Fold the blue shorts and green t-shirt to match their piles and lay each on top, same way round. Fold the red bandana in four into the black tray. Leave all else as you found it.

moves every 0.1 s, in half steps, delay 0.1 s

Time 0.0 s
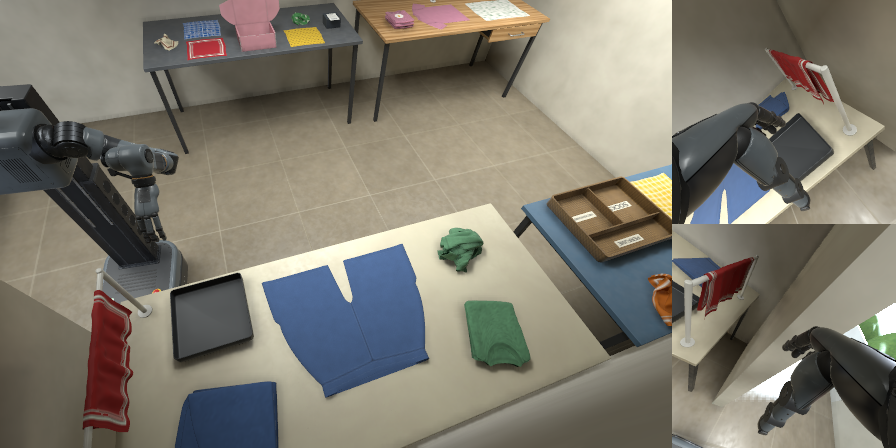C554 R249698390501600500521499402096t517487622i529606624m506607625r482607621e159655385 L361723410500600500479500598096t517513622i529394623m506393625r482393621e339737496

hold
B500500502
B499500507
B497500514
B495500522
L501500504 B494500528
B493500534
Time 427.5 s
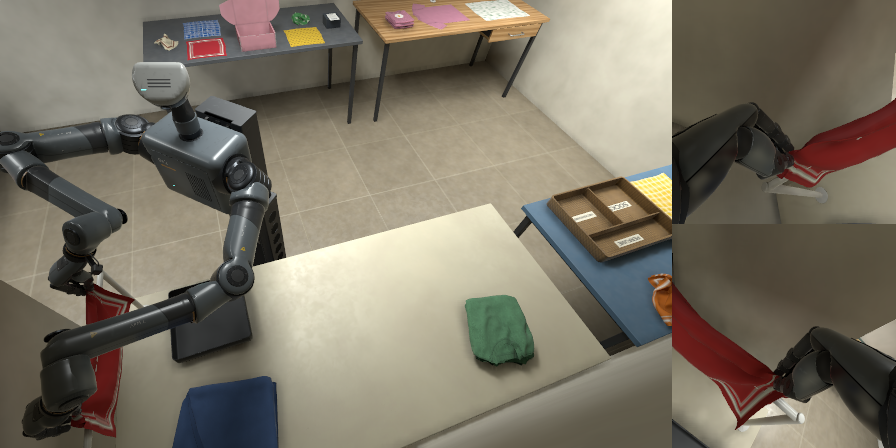C554 R337712347500600500411500455000t517537623i524551625m506550625r487548620e291658420 L362712273500600500593501537000t516463623i524448625m506446624r487447619e442690344

R500500500
Lt503479492m500506498
Li499514494
Lm500507497
L500500500
Lt503478491
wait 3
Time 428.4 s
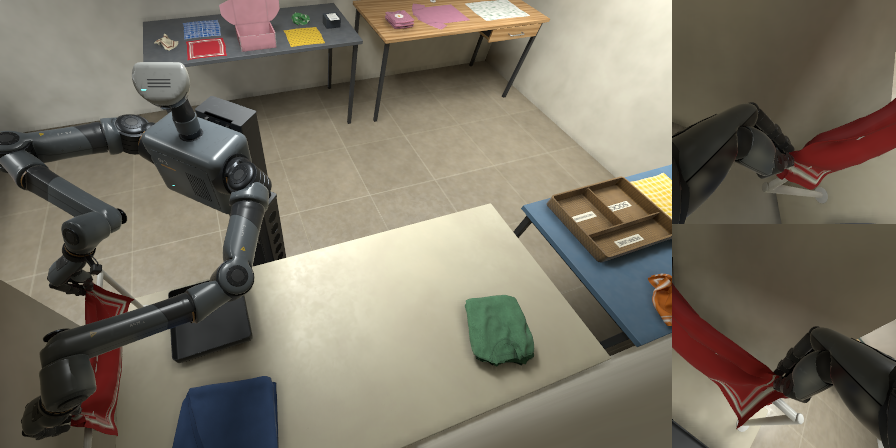C554 R337712347500600500411500455000t517537623i524551625m506550625r487548620e291658419 L362712273500600500593500537000t516463624i524449625m506447624r487447619e442690344

hold
R500494503 L501494499
R500488503 L501486499
R499482504e500486506 L500482497
R499480504e501478507 L501480496
R499478504e503474508 L501478496
R497480506e504474510 L501478496
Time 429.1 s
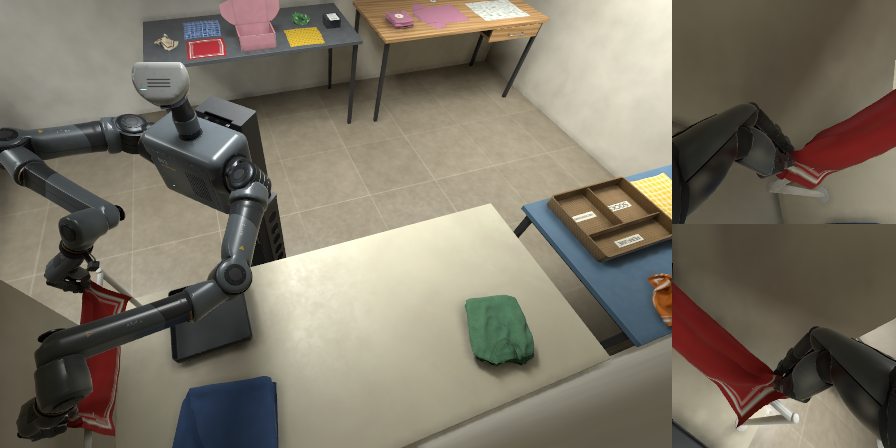C554 R337708348500600500411500455000t517537623i524551625m506550625r487548620e292653421 L362708272500600500593500537000t516463624i524449625m506447624r487447619e441687343

R499486504 L503486497
hold
L500500500
hold
hold
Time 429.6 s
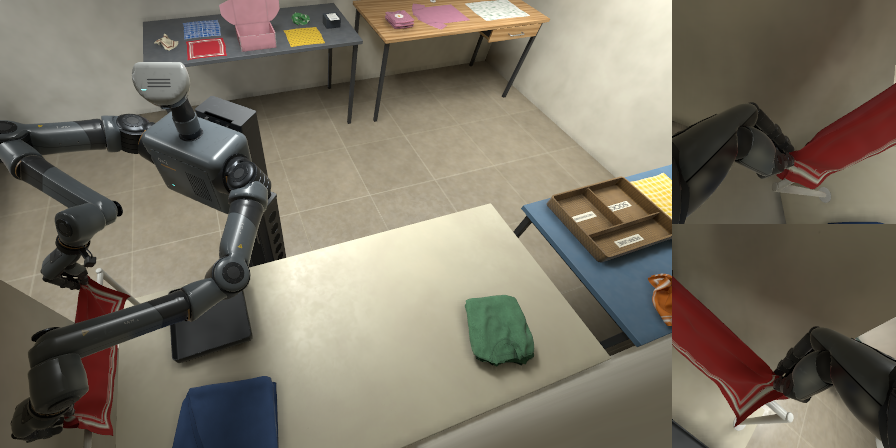C554 R337706348500600500411500455000t517537623i524551625m506550625r487548620e292651422 L363706272500600500593501537000t516463624i524449625m506447624r487447619e440686343

hold
hold
L500498500
R500492500e500492500 L500490500e503488500
R500478500e500478500 L500478500e503474500
R501464501e500466500 L501466501e503464500
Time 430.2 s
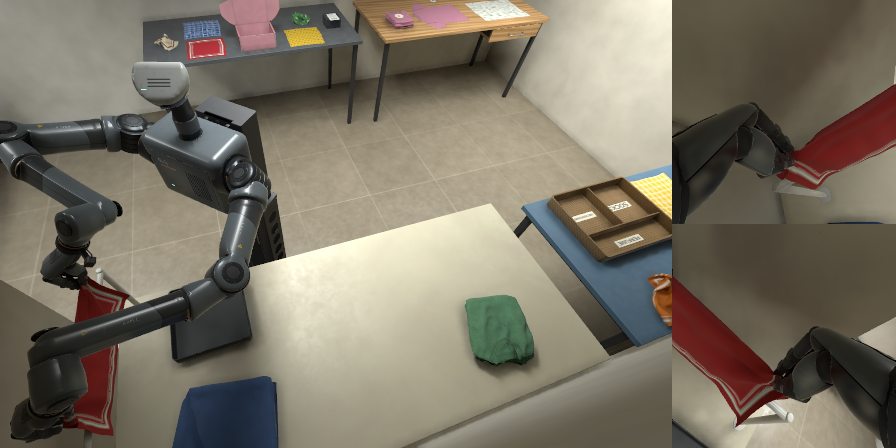C554 R337705348500600500411500455000t517537623i524551625m506550625r487548620e292649422 L362704272500600500593501537000t516463624i524449625m506447624r487447619e440683343

R500456503e500460500 L501456501e500458500
R500448503e501456501 L501446501e497454500
R500452500e501458501 L500450500e497458500
R500462500e500464500 L500462500e500464500
R500468500e499466499 L500468500e500466500
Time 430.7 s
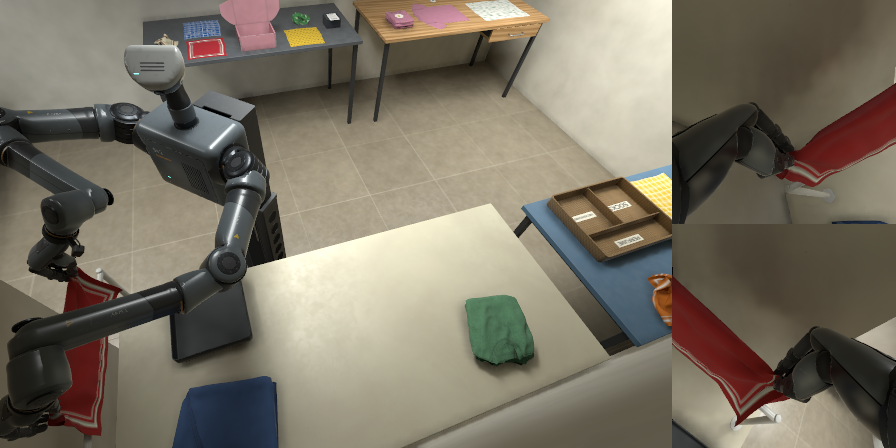C554 R337692348500600500411500455000t517537623i524551625m506550625r487548620e292638422 L363692272500600500593501537000t516463624i524449625m506447624r487447619e440672343

R500462500e500460500 L500462500e500460500
R501462501e500460500 L500460500e500460500
R500462503e500462500 L501460501e500462500
R500462503e500462500 L501462501e500462500
R500462500e500462500 L500462500e500462500
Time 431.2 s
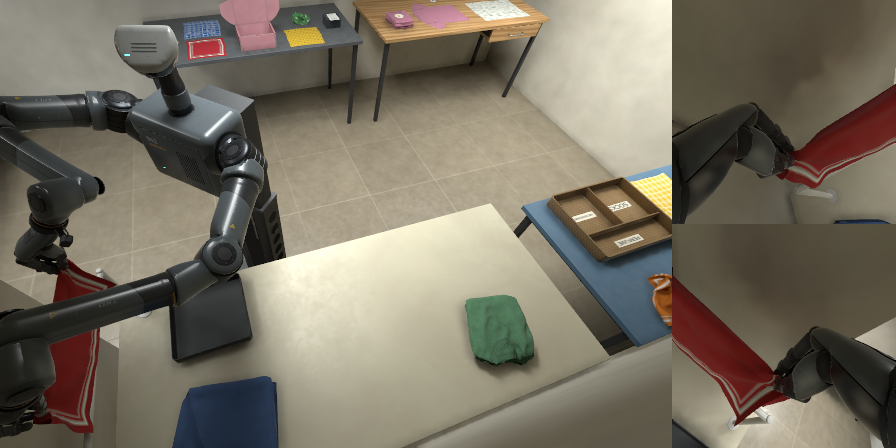C554 R337682348500600500411500455000t517537623i524551625m506550625r487548620e292627422 L363681272500600500593501537000t516463624i524449625m506447624r487447619e440661343

R500462500e500462500 L500462500e500462500
R500460500e500460500 L500462500e500460500
R500458500e500460500 L500460500e500458500
R499464501e500462500 L500464500e500462500
R500476503e500466497 L501474501e503470500
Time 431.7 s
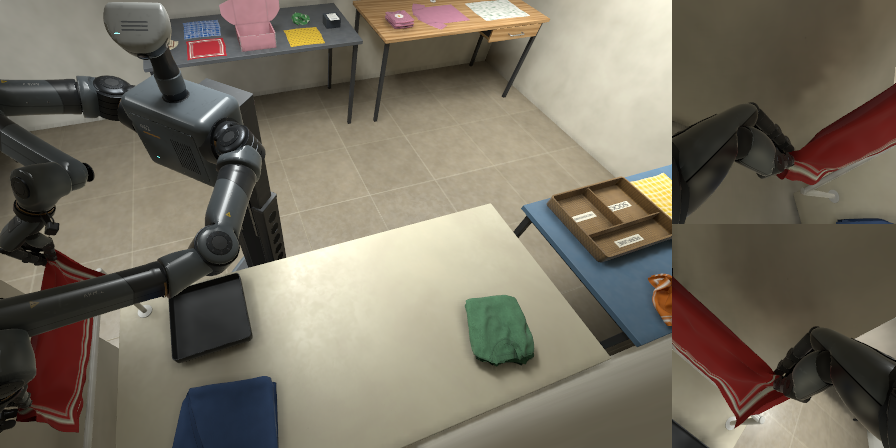C554 R337671348500600500411500455000t517537623i524551625m506550625r487548620e292616422 L363670272500600500593501537000t516463624i524449625m506447624r487447619e440650343

L501488501
R500498500 L500498500
hold
hold
hold
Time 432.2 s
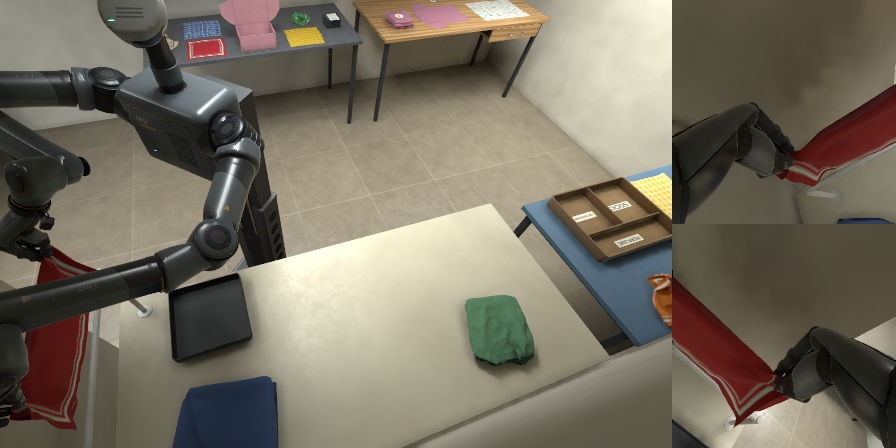C554 R337669348500600500411500455000t517537623i524551625m506550625r487548620e292614422 L363668272500600500593500537000t516463624i524449625m506447624r487447619e440648343

hold
hold
hold
hold
hold
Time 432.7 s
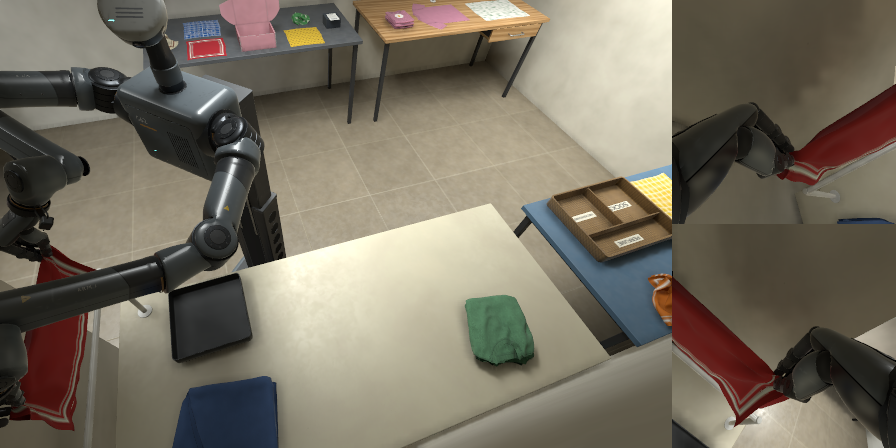C554 R337669348500600500411500455000t517537623i524551625m506550625r487548620e292614422 L363668272500600500593501537000t516463624i524449625m506447624r487447619e440648343

hold
hold
hold
hold
hold
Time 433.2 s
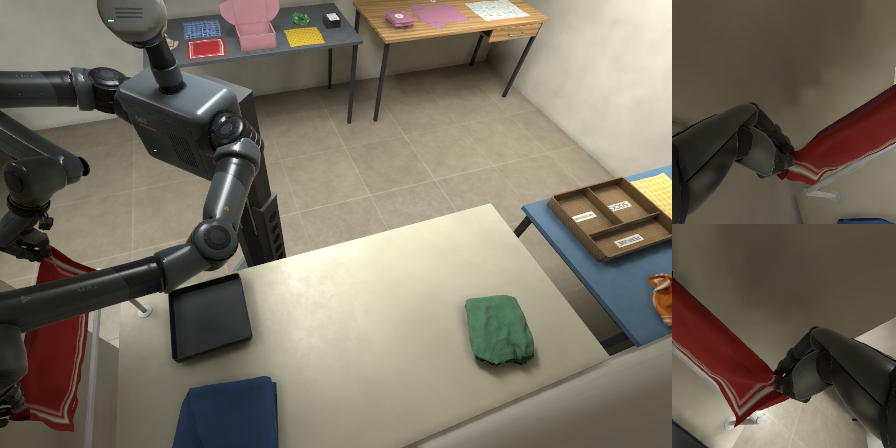C554 R337669348500600500411500455000t517537623i524551625m506550625r487548620e292614422 L363668272500600500593501537000t516463624i524449625m506447624r487447619e440648343

hold
hold
hold
hold
hold
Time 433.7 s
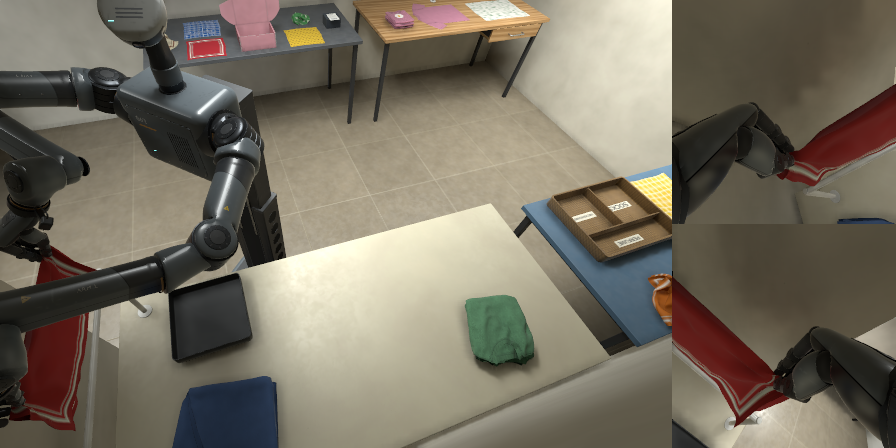C554 R337669348500600500411500455000t517537623i524551625m506550625r487548620e292614422 L363668272500600500593500537000t516463624i524449625m506447624r487447619e440648343

hold
hold
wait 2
B500500502
B500500509
B500500519
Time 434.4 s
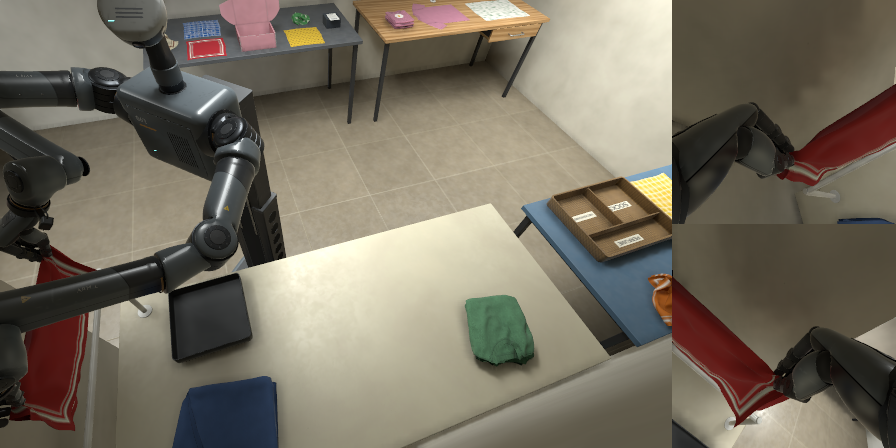C554 R337669348500600500411500455000t517537623i524551625m506550625r487548620e292614421 L363668272500600500593500537000t516463624i524449625m506447624r487447619e441648343

B500500529
R507500499 L507500499 B500500538
B500500546
L507500499 B500500553
R503498500 B500500559
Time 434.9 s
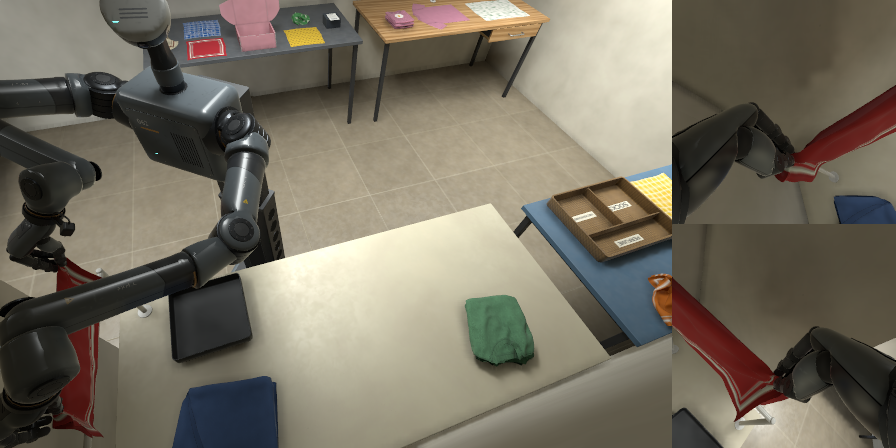C554 R353669340500600500418500443000t517537623i524551625m506550625r487548620e299614404 L389668268500600500587500549000t516463624i524449625m506447624r487447619e459648350

B500500564
R501498501 L501498501 B500500570
B500500574
B500500578
Rm500492496 B500500580
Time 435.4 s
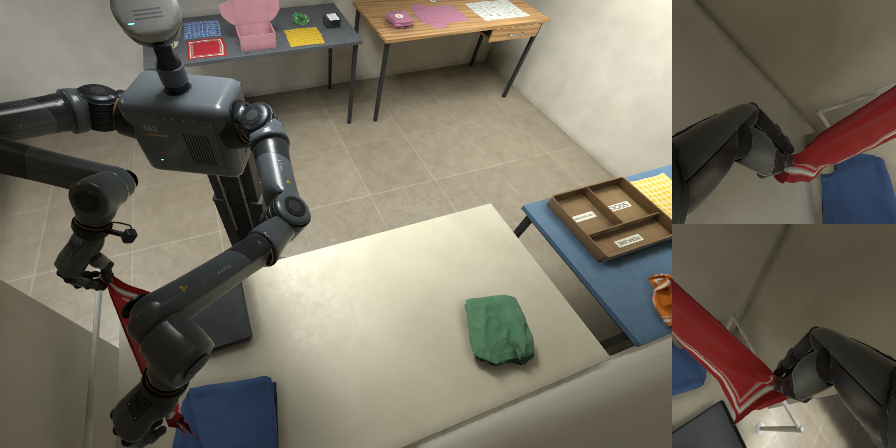C554 R386669330500600500435500424000t517537623i524551625m506550625r487548620e318614378 L440668270500600500571500570000t516463624i524449625m506447624r487447619e486648369

L503498503 B500500581
B500500580
B500500579
B500500577
Lt503478492 B500500573
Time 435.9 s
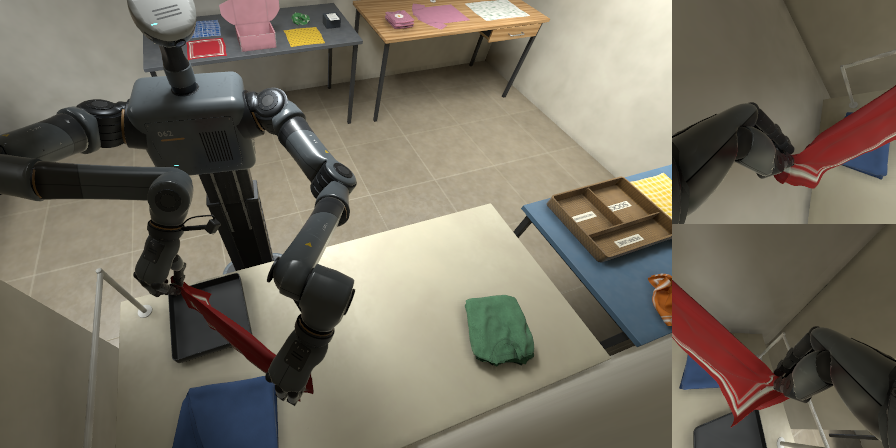C554 R426669330500600500461500408000t517537623i524551625m506550625r487548620e347614355 L496668290500600500547501588000t516463624i524449625m506447624r487447619e510648397

B500500569
B500500564
L497500500 B500500557
Li499515494 B500500550
L496498499 B500500542
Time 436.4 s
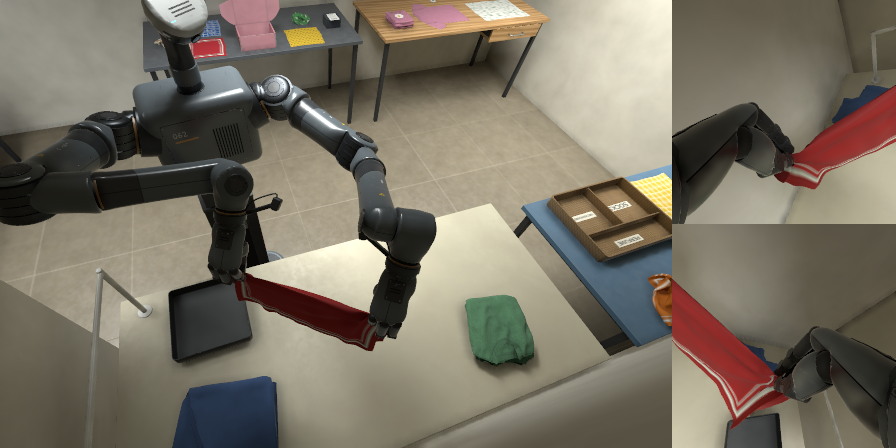C554 R457669340500600500485500401000t517537623i524551625m506550625r487548620e373614345 L535668317500600499524501597000t516463624i524448625m506447625r487447619e521648424

R494500500 B500500534
Lm500507497 B500500525
L497500497 B500500516
R496500496 L496500496501500499500 B500500507
hold
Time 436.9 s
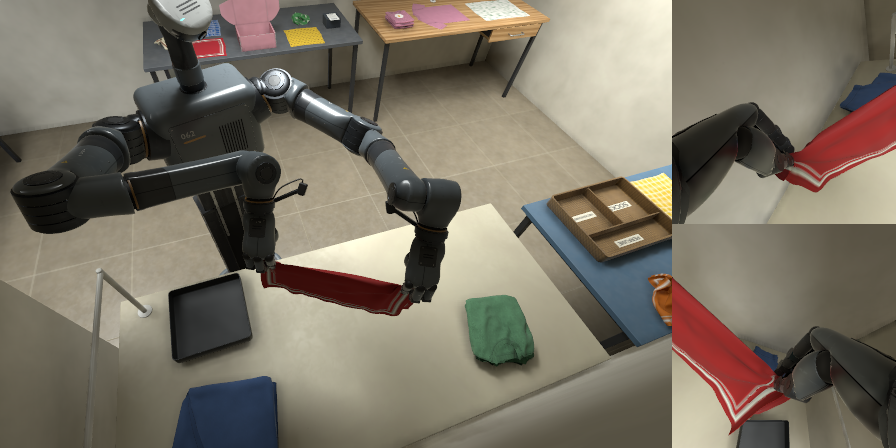C554 R469669346500600500495500400000t517537623i524551625m506550625r487548620e383614342 L549668331500600499514501599000t516464624i524449625m506447625r487447619e524648433

hold
hold
hold
hold
hold
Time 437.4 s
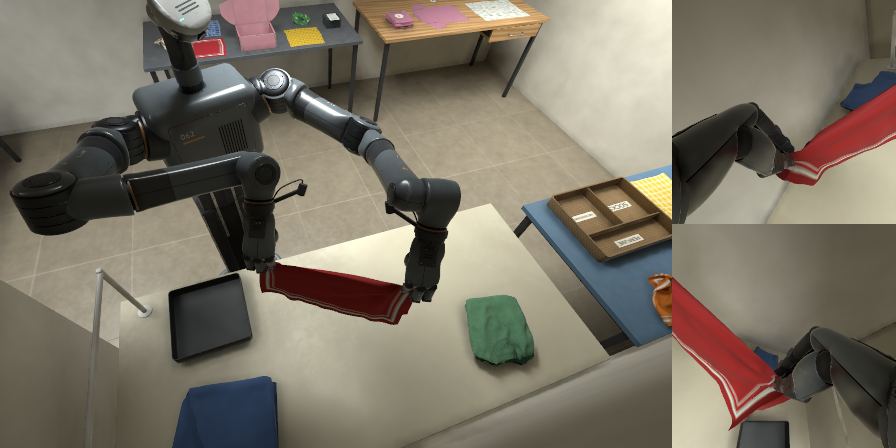C554 R469669345500600500495500400000t517537623i524551625m506550625r487548620e382614342 L548668331500600500514500599000t516464624i524449625m506447625r487447619e524648433

hold
hold
R499508499e500508500 L499508499e500508500
R500520500e500522500 L500520500e500522500
R500532500e500534500 L500532500e500534500
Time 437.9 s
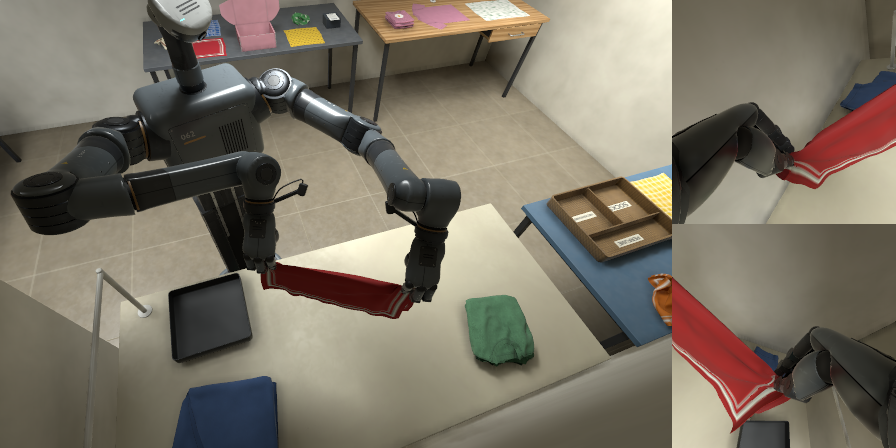C554 R469670345500600500495500400000t516537623i524551625m506550625r487548620e383616342 L548670331501600500514500599000t516464624i524449625m506447625r487447619e524650433

R500542500e500540500 L500542500e500542500
R500552500e501546499 L500552500e500548503
R500550500e501546499 L500550500e500546503
R499544501e500542500 L500542500e500542500
R499542501e500542500 L500540500e500542500
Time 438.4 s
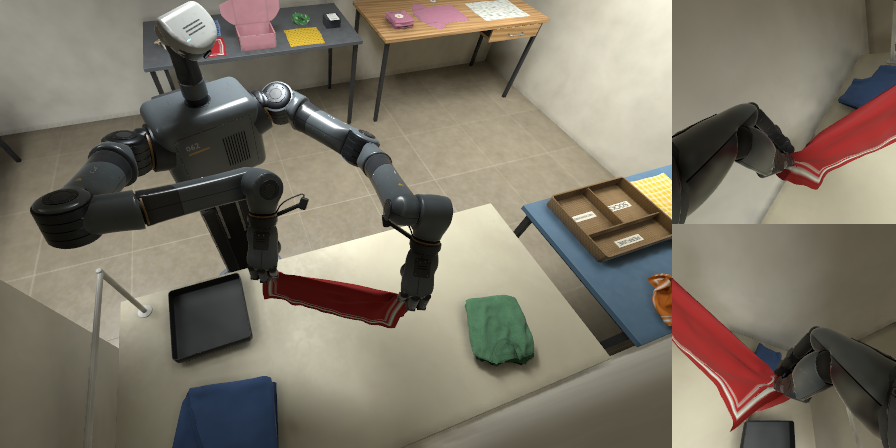C554 R469683345500600500495500400000t516537623i524551625m506550625r487548620e383628342 L548682330500600500514500599000t516464624i524449625m506447625r487447619e524662433

R499542501e500542500 L499540501e500542500
R499540501e500542500 L499540501e500542500
R500540500e500540500 L500540500e500540500
R500540500e500540500 L500540500e500540500
R500536500e500540500 L500538500e500538500
